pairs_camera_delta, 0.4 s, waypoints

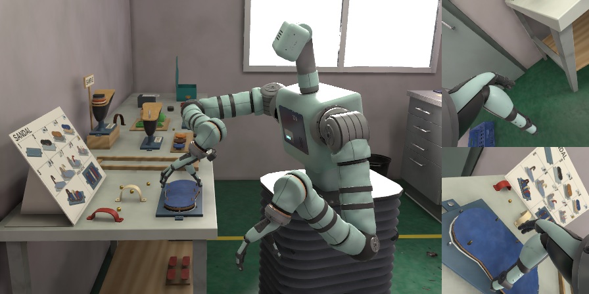R -126 124 1404, -1 94 33, -100 0 -3, 81, tips 13 -20 98, 18 98 99, 3 99 100. L 95 281 1091, 11 95 30, 96 -18 22, 81, tips 13 10 103, 18 -89 104, 3 -90 105. Base. Camera 548, 1 -96 -27

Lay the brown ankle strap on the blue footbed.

R: position x=+0 y=-46 z=-13 thumb thumb_x=+0 thumb_y=-1 thumb_z=+0 index index_x=+0 index_y=-1 index_z=+0 middle middle_x=+0 middle_y=+0 middle_z=+0 | L: position x=+0 y=+0 z=+0 rotation rx=+0.0 ry=-0.1 rz=+0.1 | base forward=+0 left=+0 turn_left=+0.0
